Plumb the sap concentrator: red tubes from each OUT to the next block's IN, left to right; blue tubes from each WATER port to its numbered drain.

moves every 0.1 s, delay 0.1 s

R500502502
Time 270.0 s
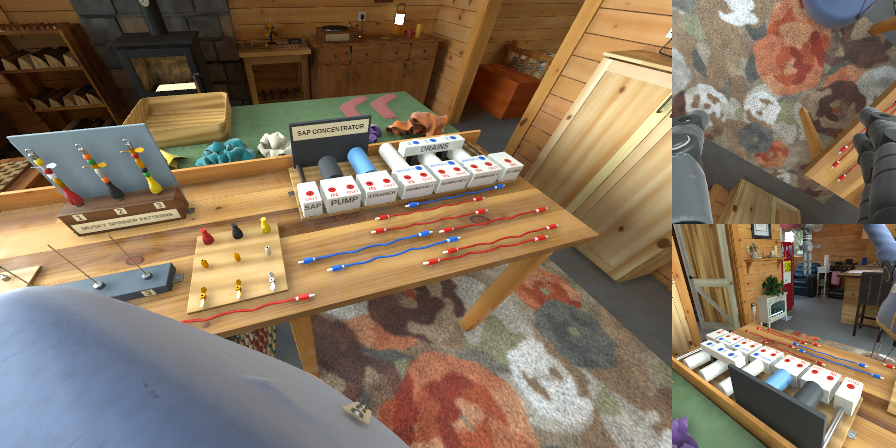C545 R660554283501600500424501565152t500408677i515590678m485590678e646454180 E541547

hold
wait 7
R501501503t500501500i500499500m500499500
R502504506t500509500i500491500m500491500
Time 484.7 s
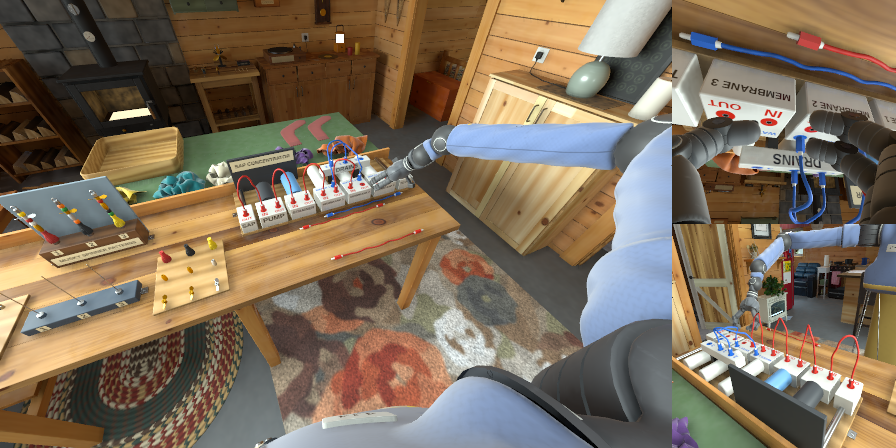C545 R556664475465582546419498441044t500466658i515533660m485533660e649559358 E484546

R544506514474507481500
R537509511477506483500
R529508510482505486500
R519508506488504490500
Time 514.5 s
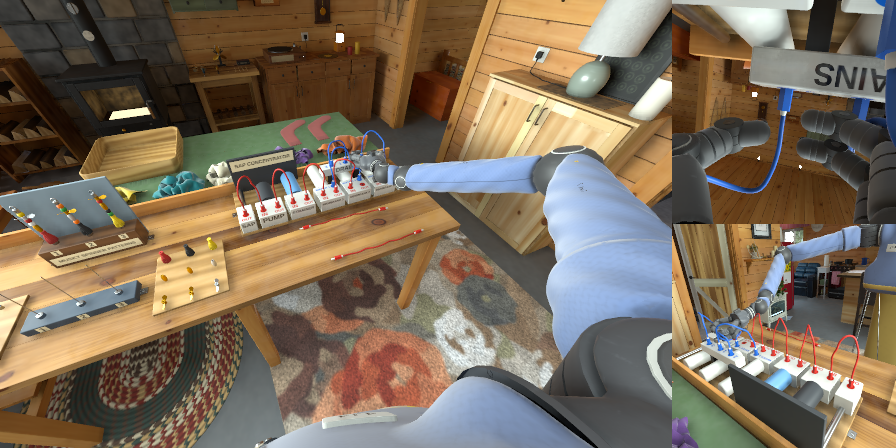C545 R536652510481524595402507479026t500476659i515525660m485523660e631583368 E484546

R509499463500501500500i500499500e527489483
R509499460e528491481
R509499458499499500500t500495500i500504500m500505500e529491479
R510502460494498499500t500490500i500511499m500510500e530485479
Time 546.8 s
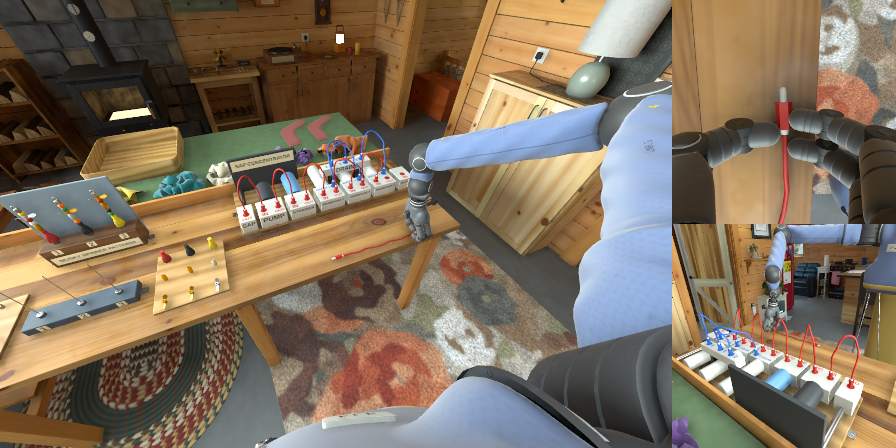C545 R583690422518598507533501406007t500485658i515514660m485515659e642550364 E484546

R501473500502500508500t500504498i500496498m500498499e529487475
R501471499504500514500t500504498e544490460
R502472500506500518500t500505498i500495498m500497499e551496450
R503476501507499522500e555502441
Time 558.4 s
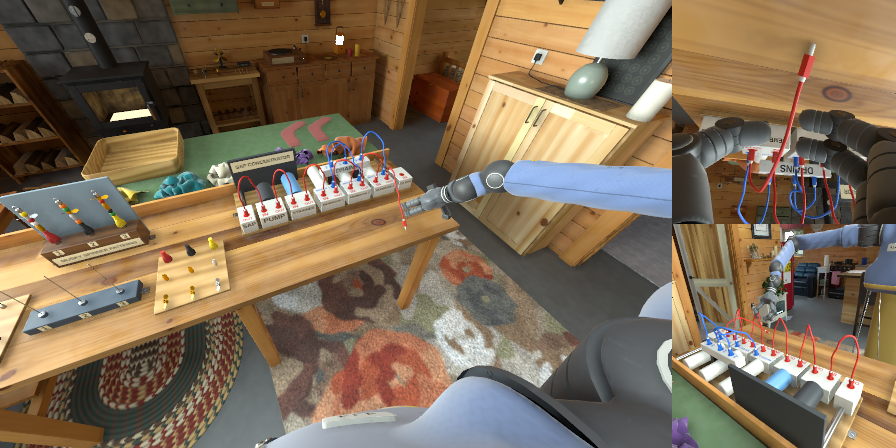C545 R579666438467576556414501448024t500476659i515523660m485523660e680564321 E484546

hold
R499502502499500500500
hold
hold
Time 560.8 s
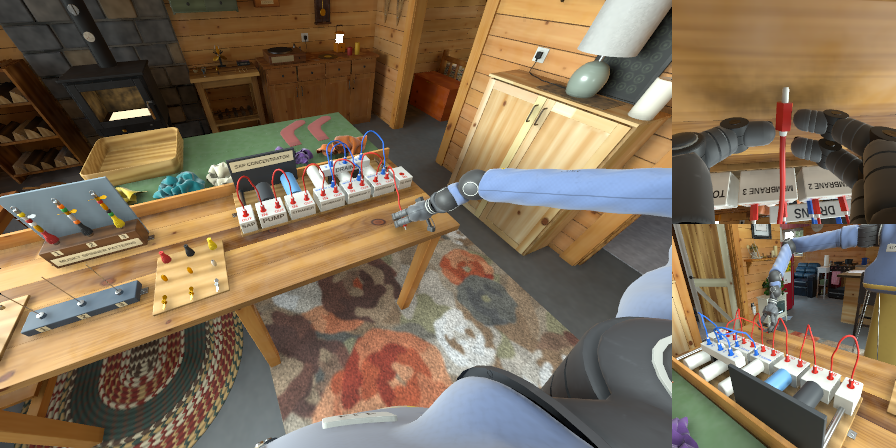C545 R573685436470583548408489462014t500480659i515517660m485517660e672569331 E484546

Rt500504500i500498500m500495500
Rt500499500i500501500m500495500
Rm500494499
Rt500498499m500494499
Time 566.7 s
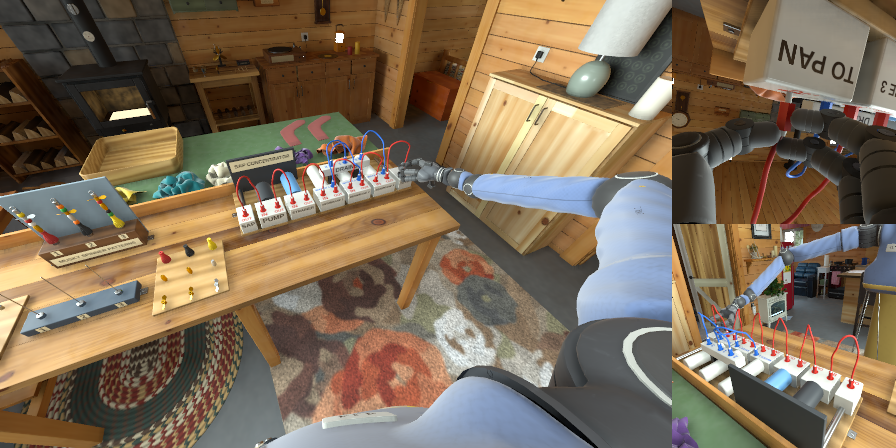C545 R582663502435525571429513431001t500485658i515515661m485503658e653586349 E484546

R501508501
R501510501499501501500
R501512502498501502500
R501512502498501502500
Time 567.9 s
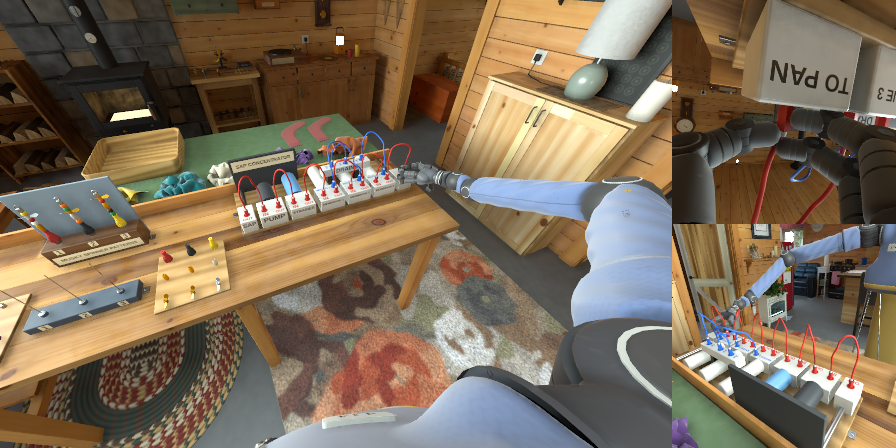C545 R583666505435525572427507432001t500485657i515515661m485503658e652590353 E484546

R501502502
R501501502
R501500502
hold
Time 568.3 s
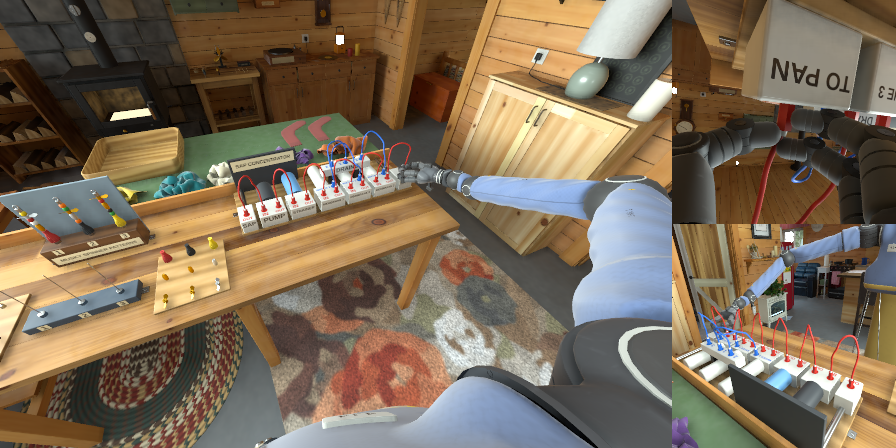C545 R583666504435526571428506431001t500486657i515515661m485503658e653589351 E484546

hold
hold
R501500500t500518488i500482489m500487492
R501499500t500508495i500492494m500500497
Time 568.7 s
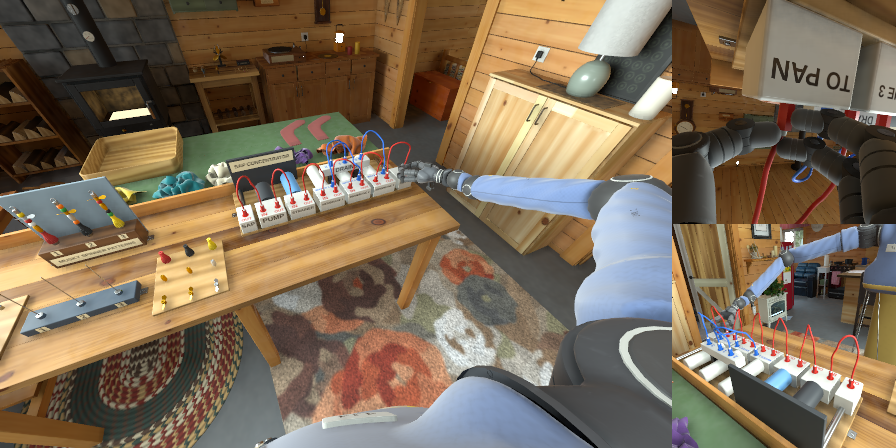C545 R582665502435526571427506431001t500486658i515515661m485503658e653588349 E484546

R501499500t500495501i500503498m500514501
R501499499t500490502i500507499m500519501
R502499498t500489502i500508499m500517501
R504500495t500493500m500510501
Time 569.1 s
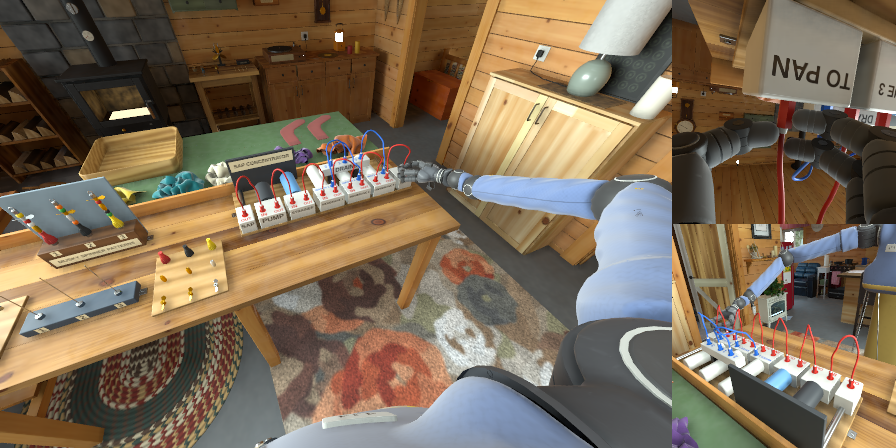C546 R582665501435525572427506432012t500482658i515518660m485514659e653587347 E484546

R509499491t500498499i500502500m500503500
R515496487499500499500e518483486
R523491480497500497500t500501500m500499500e527474477
R528485474495500496500e533466470
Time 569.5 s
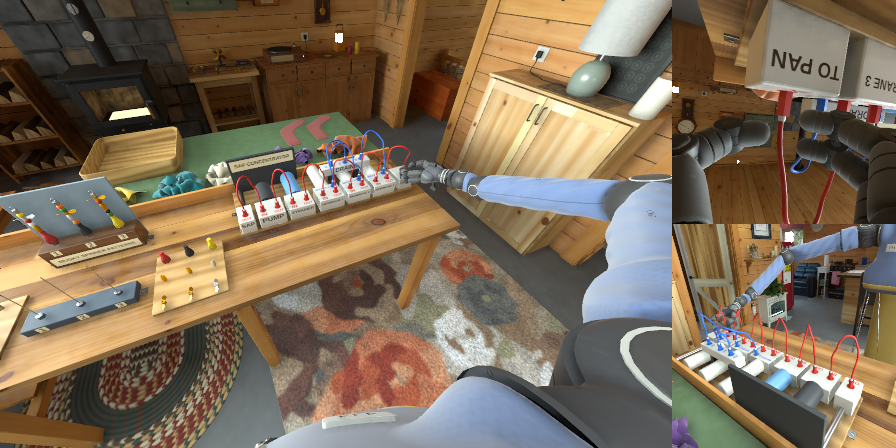C545 R585662498435526572427507432025t500475658i515523660m485523660e658585344 E484546

R532480469492501494500
R532477468491501492500
R528478471491500491500
R523482476492499493500
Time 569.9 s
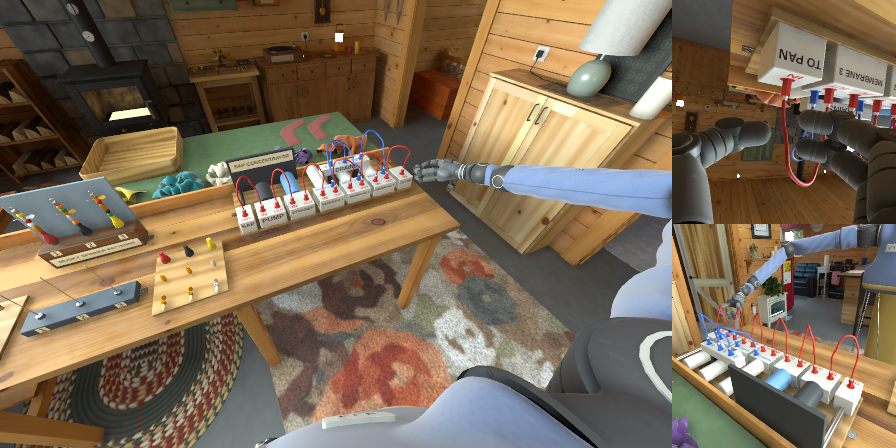C545 R597654484439538570426506433024t500476658i515523660m485523660e671571331 E484546

R516488485494499495500
R511495492495500497500
R506501498497500498500
hold
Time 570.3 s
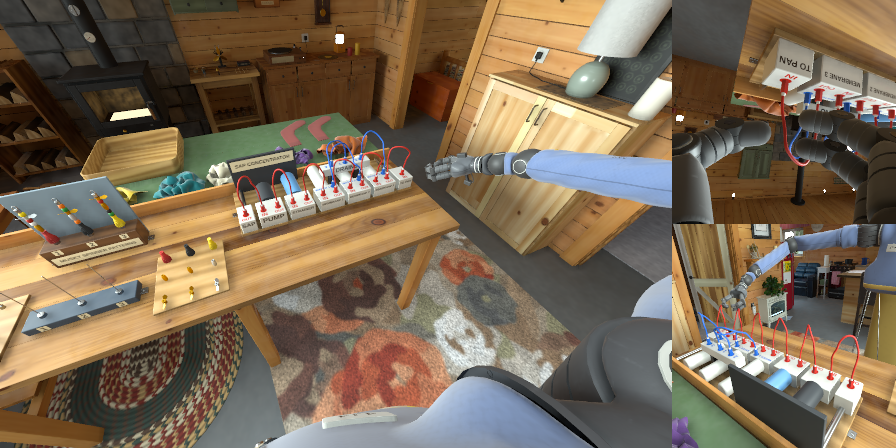C545 R605647477443548566427506432024t500476658i515523660m485523660e677565324 E484546

hold
hold
hold
hold
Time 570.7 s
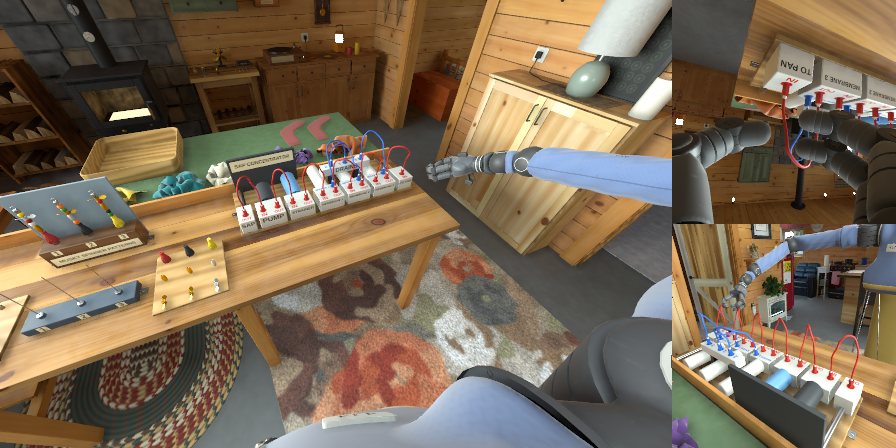C545 R605647477443549566427506432024t500476658i515523660m485523660e677565323 E484546

R500500500
R499499500
R499500500
hold
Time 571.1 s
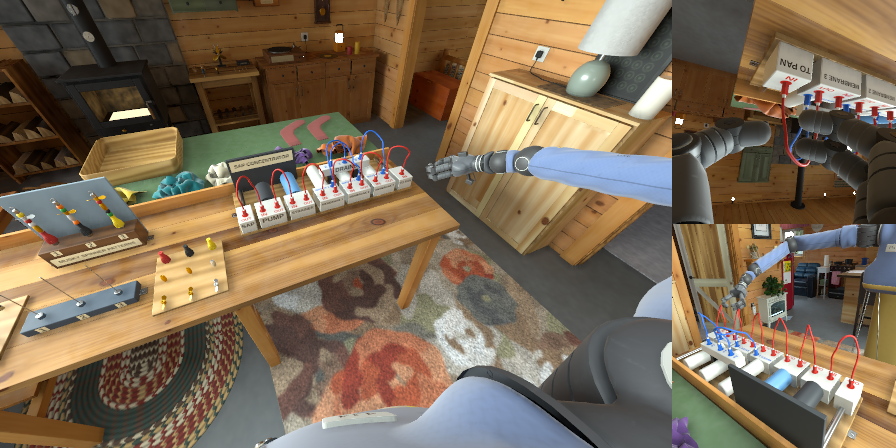C545 R605646476443549566427506432024t500476658i515523660m485523660e677564322 E484546

hold
hold
hold
R501503502
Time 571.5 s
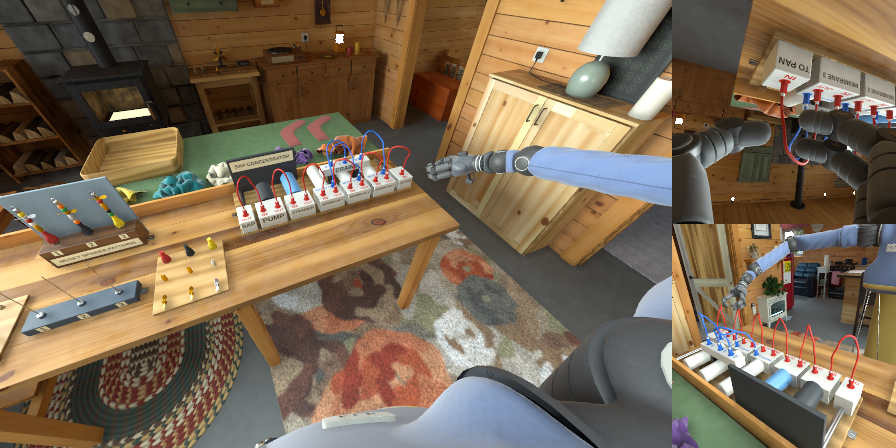C545 R605646476443549566427506432024t500476658i515523660m485523660e677564323 E484546

hold
hold
hold
hold
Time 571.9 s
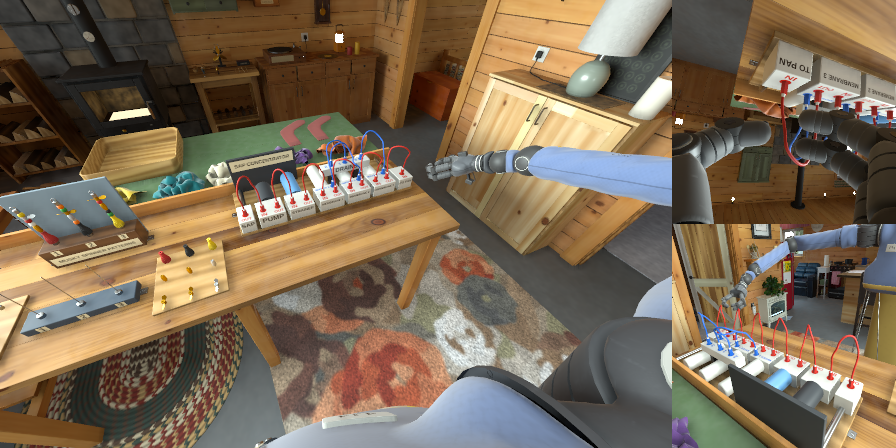C545 R605646476443549566427506432024t500476658i515523660m485523660e677564322 E484546

hold
hold
hold
hold
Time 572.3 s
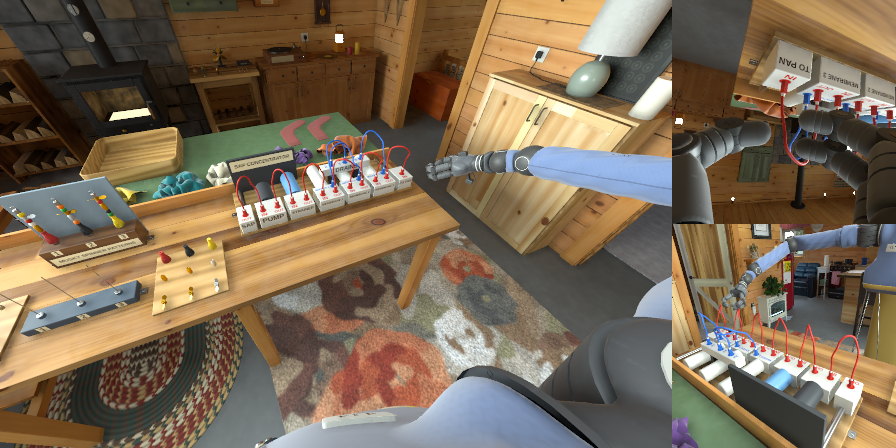C545 R605646476443549566427506432024t500476658i515523660m485523660e677564322 E484546

hold
hold
hold
hold
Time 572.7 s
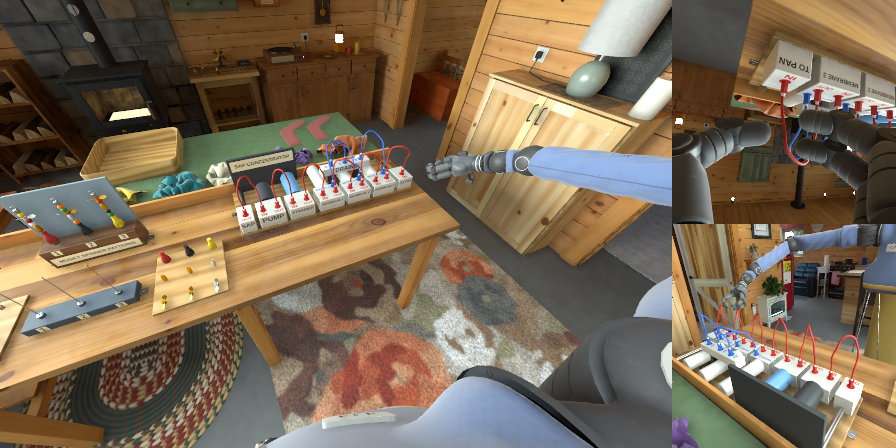C545 R605646476443549566427506432024t500476658i515523660m485523660e677564322 E484546

done
